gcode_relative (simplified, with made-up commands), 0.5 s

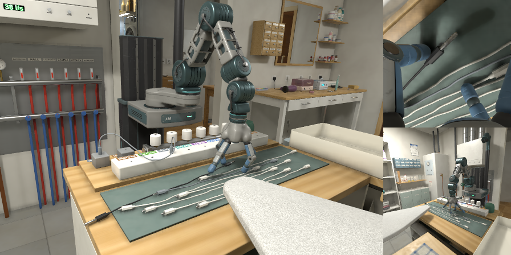R 538 57 805, 0 0 -100, 98 20 0, 70, tips 0 -45 158, 124 0 138, 0 45 158, -124 0 138. Base. Camera 1155 -541 1180, -80 53 -28, 54 84 4

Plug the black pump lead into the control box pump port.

G91 G1 X10.7 Y3.0 Z6.7
